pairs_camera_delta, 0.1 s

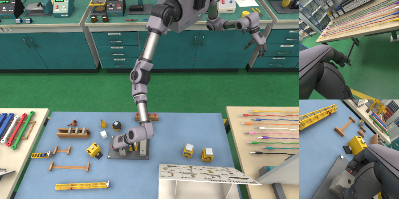R -161 296 1074, 5 56 83, -100 0 5, 30, tips 15 24 124, 22 68 125, 5 69 125, -12 43 56, -28 40 51. L 729 -336 1286, 4 62 78, -68 -56 48, 96, tips 15 12 123, 26 -105 124, 5 -106 125, -16 -106 122, -40 -102 103. Base. Camera 1802, -4 -62 -79

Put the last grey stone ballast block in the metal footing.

R: position x=+0 y=+3 z=+4 grip=-15 thumb thumb_x=+4 thumb_y=+31 thumb_z=-11 index index_x=-1 index_y=-17 index_z=-5 middle middle_x=+0 middle_y=-15 middle_z=-6 ring ring_x=+0 ring_y=+0 ring_z=+0 little little_x=+0 little_y=+0 little_z=+0 | L: position x=+0 y=+0 z=+0 thumb thumb_x=+0 thumb_y=+0 thumb_z=+0 middle middle_x=+0 middle_y=+0 middle_z=+0 | base forward=+0 left=+0 turn_left=+0.0
